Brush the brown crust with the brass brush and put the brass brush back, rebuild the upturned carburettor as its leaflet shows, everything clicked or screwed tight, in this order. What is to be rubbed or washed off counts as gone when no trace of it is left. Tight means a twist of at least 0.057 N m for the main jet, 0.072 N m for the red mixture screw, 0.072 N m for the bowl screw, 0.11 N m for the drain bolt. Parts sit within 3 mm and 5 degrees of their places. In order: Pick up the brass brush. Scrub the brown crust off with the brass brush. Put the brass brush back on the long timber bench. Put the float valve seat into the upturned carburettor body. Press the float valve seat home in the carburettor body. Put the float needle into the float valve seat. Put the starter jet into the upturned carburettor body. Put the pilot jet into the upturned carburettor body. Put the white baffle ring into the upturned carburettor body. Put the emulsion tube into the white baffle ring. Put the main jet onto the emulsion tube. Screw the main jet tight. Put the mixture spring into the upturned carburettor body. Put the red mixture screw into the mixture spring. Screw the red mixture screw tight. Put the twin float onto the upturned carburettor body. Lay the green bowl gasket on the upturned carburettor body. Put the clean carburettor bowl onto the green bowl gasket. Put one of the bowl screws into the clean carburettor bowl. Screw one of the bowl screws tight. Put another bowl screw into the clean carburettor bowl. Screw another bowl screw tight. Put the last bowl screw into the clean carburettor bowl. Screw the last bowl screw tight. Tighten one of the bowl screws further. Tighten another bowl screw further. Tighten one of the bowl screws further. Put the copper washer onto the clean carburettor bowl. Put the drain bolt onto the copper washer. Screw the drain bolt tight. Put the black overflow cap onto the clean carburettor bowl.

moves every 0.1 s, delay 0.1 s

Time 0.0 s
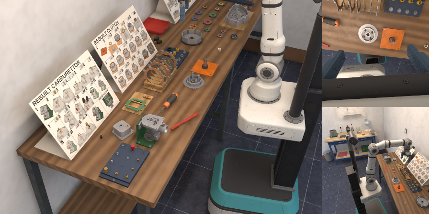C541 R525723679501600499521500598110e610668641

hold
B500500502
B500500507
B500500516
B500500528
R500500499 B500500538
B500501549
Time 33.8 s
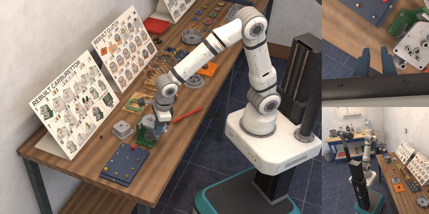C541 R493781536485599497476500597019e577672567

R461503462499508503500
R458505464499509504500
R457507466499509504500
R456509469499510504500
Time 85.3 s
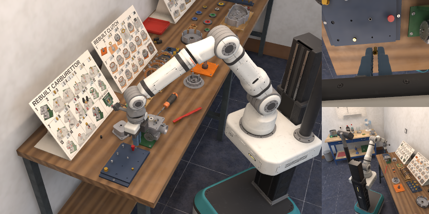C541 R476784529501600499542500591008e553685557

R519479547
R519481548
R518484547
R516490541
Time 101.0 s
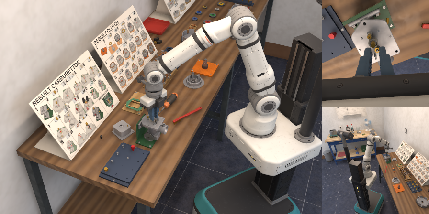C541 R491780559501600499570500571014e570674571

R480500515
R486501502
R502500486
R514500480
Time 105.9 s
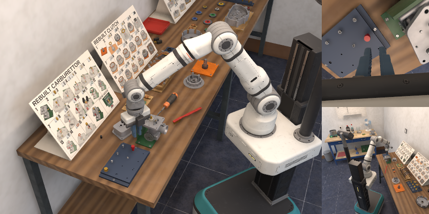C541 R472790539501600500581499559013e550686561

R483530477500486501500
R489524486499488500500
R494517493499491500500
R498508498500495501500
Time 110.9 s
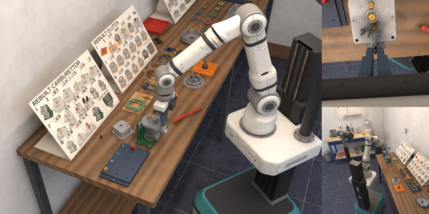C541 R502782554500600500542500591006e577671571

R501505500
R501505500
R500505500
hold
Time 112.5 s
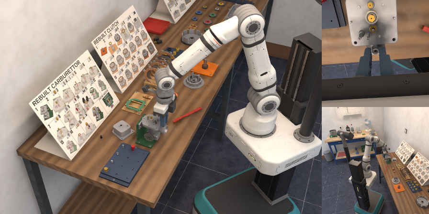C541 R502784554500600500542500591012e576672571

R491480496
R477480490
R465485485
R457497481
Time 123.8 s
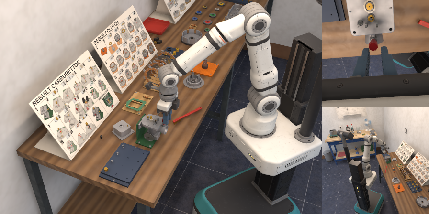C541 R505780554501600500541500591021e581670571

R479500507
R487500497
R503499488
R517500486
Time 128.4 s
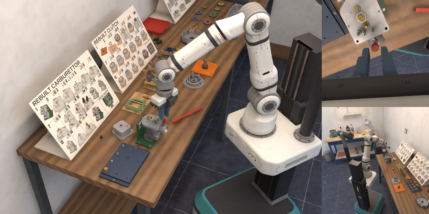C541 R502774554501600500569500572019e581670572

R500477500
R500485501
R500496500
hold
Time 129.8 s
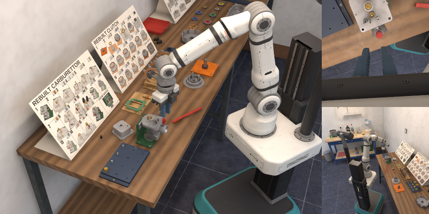C541 R504767548501600500566499576019e585669571

R501500499 B501502592
B502503601
B501502607
B501503612
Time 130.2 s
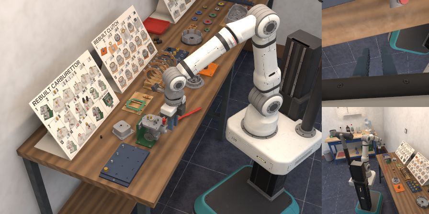C541 R511767529501600500552499586019e587669565

R501499501 B503506610
B501505606
B498504601
B499509587
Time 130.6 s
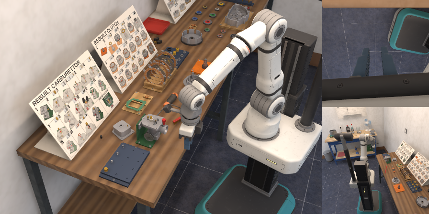C541 R526768504501600501530499595019e591669558

B498510575
B496509565
B498512549
R500501498 B498513533
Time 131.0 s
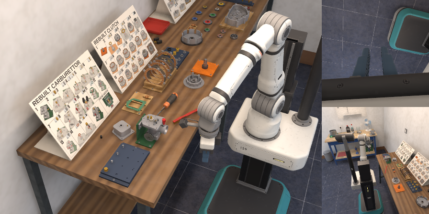C541 R540767491501600500514500599019e595669554

B496512522
B490513513
R500500500 B481513510
R500499502 B473512513
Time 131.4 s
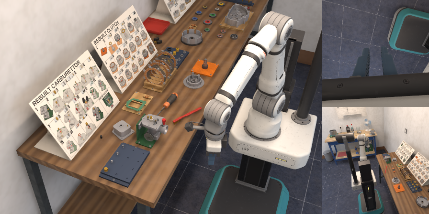C541 R543767489501600501510499599019e597669555

B464511516
B457510517
B451509518
B447508518
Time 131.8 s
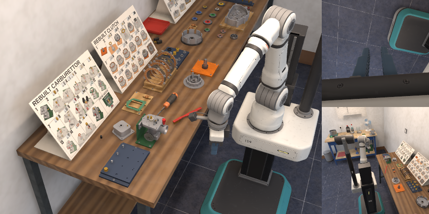C541 R548767503501600501511499599019e603669568

B444508519
B442507519
B443506519
B445505518
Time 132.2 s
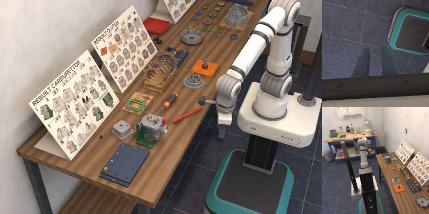C541 R558767525501600501511499599019e612669589

B449505518
B454504518
B461504518
B469503518
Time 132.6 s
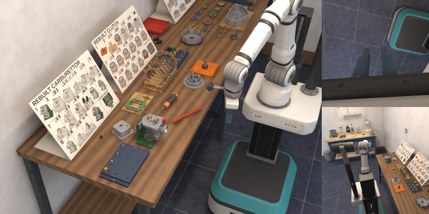C541 R567767545500600500511500599019e621669609

B478503518
B488503518
B496503515
B500502505
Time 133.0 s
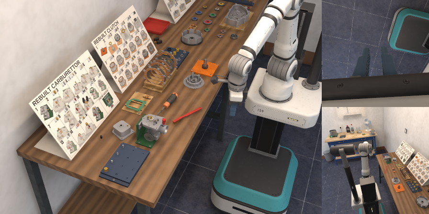C541 R572767553500600500510500599019e625669617

B501502492
B501502478
B500502461
R499500501 B500502446
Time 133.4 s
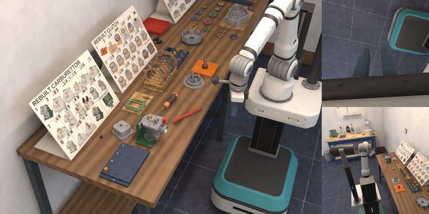C541 R572767553500600500510499599019e625669617

B500502434
R500500501500501500500 B501501424
R499500500 B501501413
B500501402
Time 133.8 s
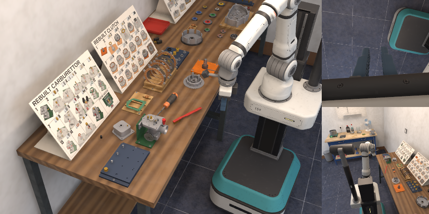C541 R561767562501600500522499597019e622669620

R500500501 B500500395
B502497391
R498501500 B502497385
B500499380
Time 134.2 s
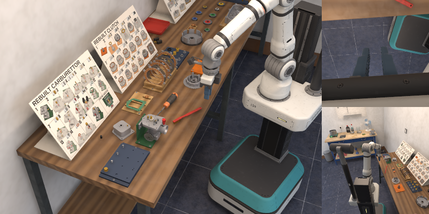C541 R546767581500600500542500591019e617669625

R503498501 B501496380
B501493383
B499495382
B499492383
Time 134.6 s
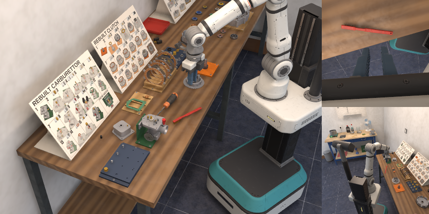C541 R531768607501600500563499578019e613669632

B502487393
B499490398
B499490400
B502484415
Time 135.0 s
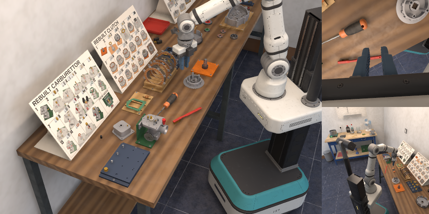C541 R526768636501600500581499559019e610669640

B500486422
R502499497 B499487429
B501483443
B500483454
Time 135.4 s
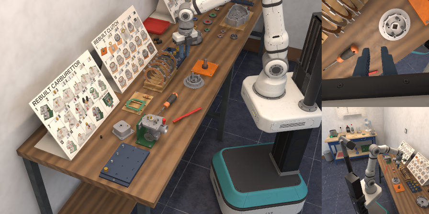C541 R527767657500600500590500543019e609669646

B499484462
B498482474
R499500500
hold
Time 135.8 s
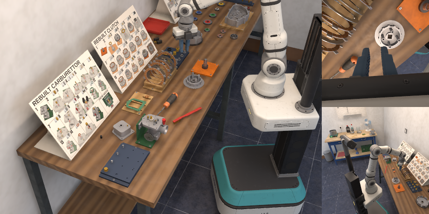C541 R527767667501600500593500536019e609669649

hold
hold
R500500500500499500500
hold
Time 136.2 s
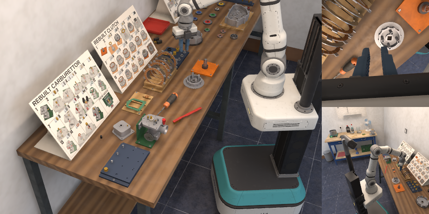C541 R526767668501600500594499535019e608669649

hold
hold
R500497500 B500500500
R500494501500501500540
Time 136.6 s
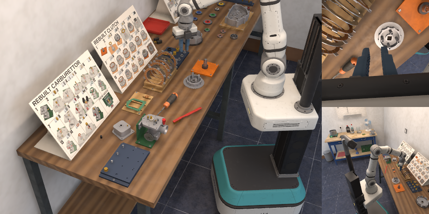C541 R527767668501600500593499536019e608669649

R498493505499507500500
R498494510498514500500
R494498518497518499500
R490503527497518499500
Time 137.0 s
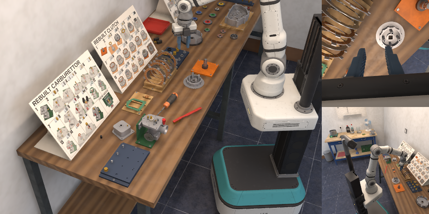C541 R525764671501600498597500523038e608669650

R487508536498518500500
R486511542498518500500
R484514546498517500500
R483516547498515501500
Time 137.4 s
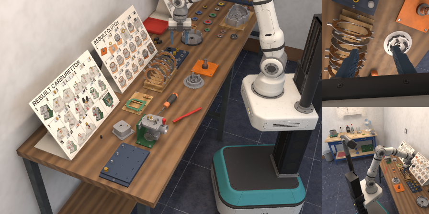C541 R520768687501600494600499496059e600672656

R484517547498514501500
R484518547498514501500
R484519547499514501500
R484519547499514501500
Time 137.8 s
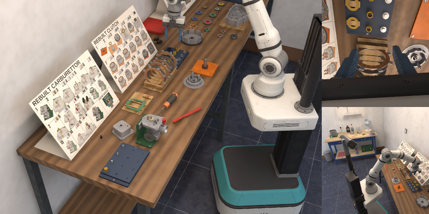C541 R513776706498600490597499475059e589679668

R484519546499513501500
R484520547499513501500
R484521546499513501500
R484521546499514501500
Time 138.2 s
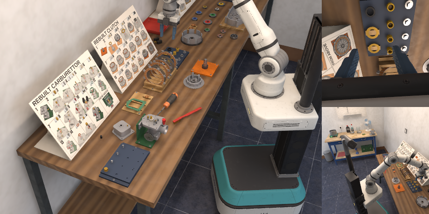C541 R506784726495599489590499457059e580689681

R483522545499515502500
R484523545499515502500
R484523544499516502500
R485523542498517502500
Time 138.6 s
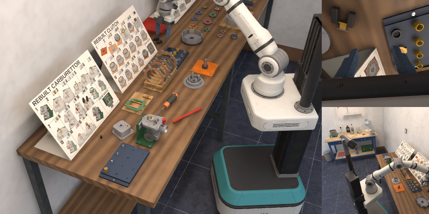C541 R499793745491599488579499439059e572703694

R487522535498517503500
R489520528499517503500
R492516518500516502500
R495512511500514502500
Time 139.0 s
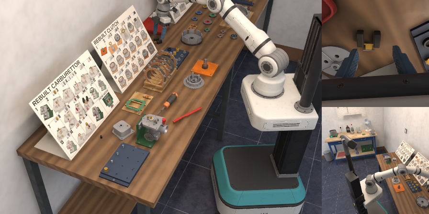C541 R494802759486598488561499421059e568718704

R498506505500509502500
hold
hold
hold
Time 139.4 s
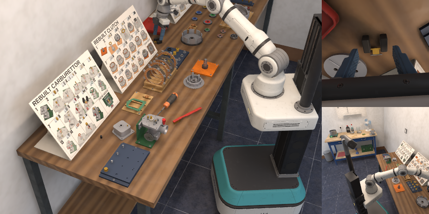C541 R493805761483598490552500415059e568720706

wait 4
R500499499
hold
hold
hold
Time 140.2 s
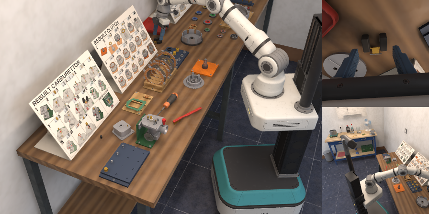C541 R493804761483598490553500415059e568720705

R499506500
R498512500
R498516500
R499514500
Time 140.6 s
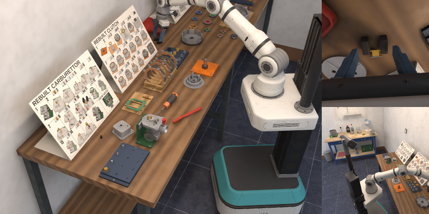C541 R492808761483598490553500415059e567721706

R500509499
hold
R500500500
R500499500500500499481
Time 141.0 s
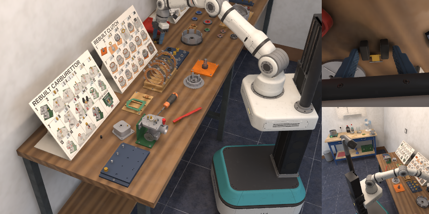C541 R492811760483598490553500415059e566723706

R500500500
R500500500500500500500
hold
hold
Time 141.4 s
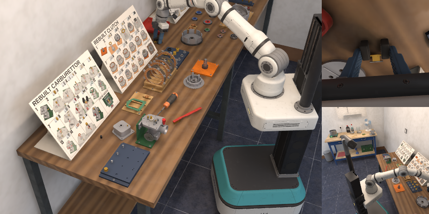C541 R492811760483598490553500415047e566723706

hold
R500500500500500500492
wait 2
R500496500
R500491500
R501485499500497500500
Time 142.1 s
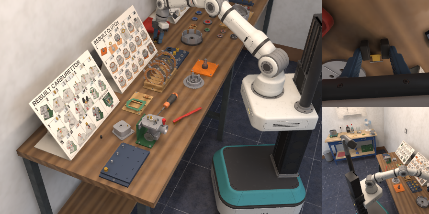C541 R492810760483598490553500415046e566723706

R501480496500492500500
R502471489500487500500
R504464480500484500500
R507463470500482500500
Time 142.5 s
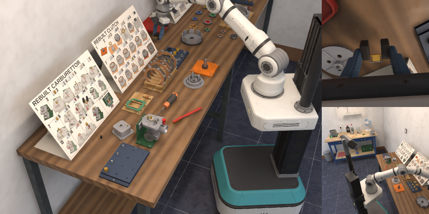C541 R493800757484598488564500423046e567719704

R509466462499481499500
R509470455499482499500
R509474451500483499500
R509477448500484500500
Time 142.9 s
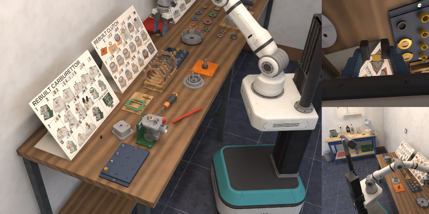C541 R496787741488598484581500442046e571705695

R508480447499485500500
R507483446499485499500
R507485446499486499500
R506487445500487500500
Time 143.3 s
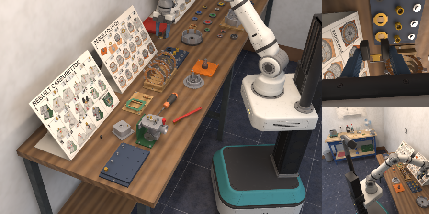C541 R500779719493598482592500462046e577692682

R506488445500487500500
R505489444500487500500
R504491444499488499500
R503492444499488500500
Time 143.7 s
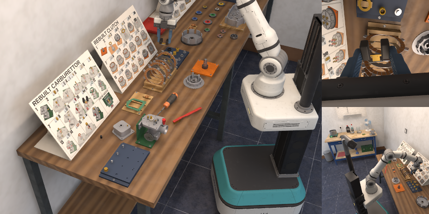C541 R502774695496598481598500480046e582683669

R502492444499488500500
R501493444499489500500
R501494444500489500500
R500495444500488500500
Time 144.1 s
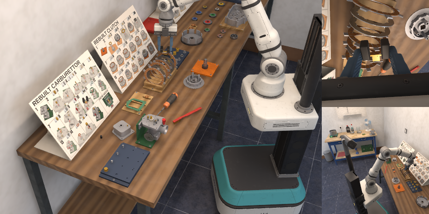C541 R503771672499598480600500496046e586679659

R499495444499488500500
R498496444499489500500
R497497444499489500500
R497497444500488500500
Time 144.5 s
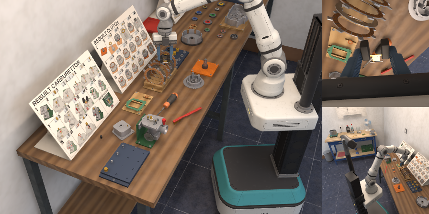C541 R503769648503598480599500513046e587677650

R496498444500488500500
R495499445499488500500
R494499445499488500500
R493500445499488500500
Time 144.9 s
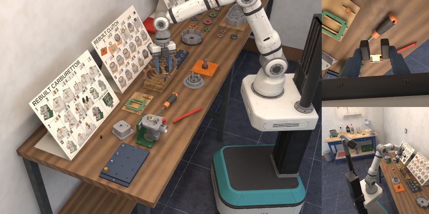C541 R501768624506598481595500531046e585678642

R492500444499488500500
R492501444500487500500
R492501445500486500500
R491502445499486500500
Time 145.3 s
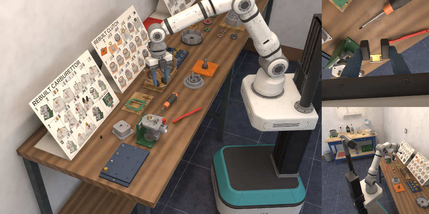C541 R498769601510598483588499548046e580682633

R490503445499485500500
R489504446499484500500
R488505447500483500500
R489506452500482500500
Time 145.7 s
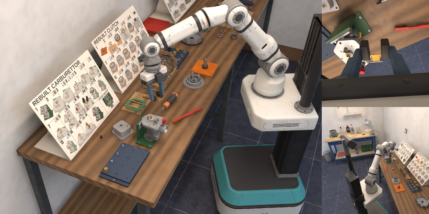C541 R494770578514598485575500567046e571690621

R490507458500481500500
R492507467499481500500
R494507476499482500500
R497508487500485500500
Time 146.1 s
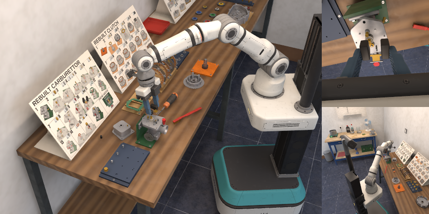C541 R490773562518598489554499584046e563702610

R498508494500489500500
hold
R500501500
hold
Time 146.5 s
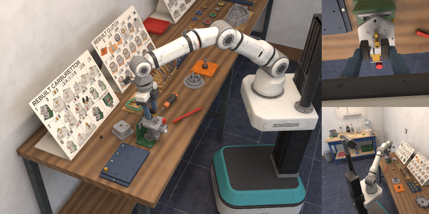C541 R489776559519598492542499591046e560707607

hold
R500500500500499500500
hold
hold
hold
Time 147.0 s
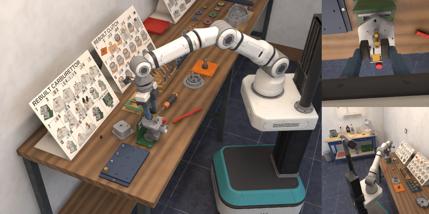C541 R489776559519598492541500591046e560707607

hold
hold
R501500501
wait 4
R500501501500500501500
R500504503
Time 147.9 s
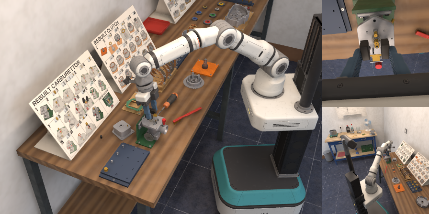C541 R490776559519598492542500591046e560707607

R500505503500500501500
R500505502
R500505500
R500505500
